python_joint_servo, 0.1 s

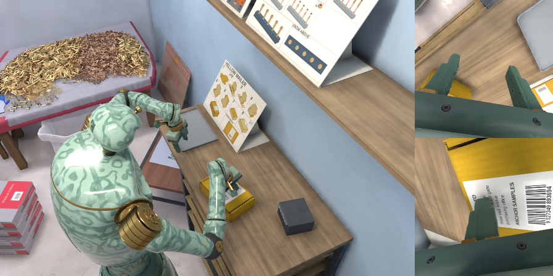R joints 46 11 -51 101 59 -120 -3, 520 -45 81, 43 6 -90, -89 -12 -43, 0. L joints 66 56 -61 131 113 -125 60, 400 235 162, 14 2 -99, 77 62 12, 66. Torso joints 309. Base. Camera 21 -848 1346, 30 64 -71, 89 -46 -4
right.servo_j([0.795, 0.197, -0.882, 1.761, 1.035, -2.086, -0.061])
right.gripper.move(0.000)
left.servo_j([1.146, 0.972, -1.068, 2.283, 1.972, -2.181, 1.049])
left.gripper.move(0.066)
torso.move(0.309)
base.move(0.000, 0.000, 0.000)

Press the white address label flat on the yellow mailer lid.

right.servo_j([0.791, 0.199, -0.887, 1.752, 1.028, -2.070, -0.069])
left.servo_j([1.148, 0.970, -1.068, 2.279, 1.974, -2.182, 1.048])
